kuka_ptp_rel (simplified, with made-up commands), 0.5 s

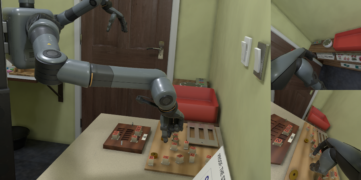R joints -29 67 23 91 99 -58 -50, 389 -606 80, 1 0 -100, 91 41 1, 15, tips 17 24 124, 25 68 125, 6 44 75, -13 40 67. L joints 66 60 -37 116 62 -98 60, 588 148 414, 0 0 -100, -100 0 0, 96, tips 17 13 122, 29 -106 123, 6 -107 125, -18 -107 121. Torso joints 670. Camera -250 -1318 506, 54 80 -26, 83 -55 5

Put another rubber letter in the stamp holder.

R: PTP_REL {A1 27.81, A2 1.11, A3 -12.63, A4 -31.95, A5 -0.38, A6 -9.24, A7 -13.01}
R: GRIP(15.3)
L: PTP_REL {A1 -0.13, A2 0.20, A3 0.21, A4 0.32, A5 0.11, A6 -0.06, A7 0.09}
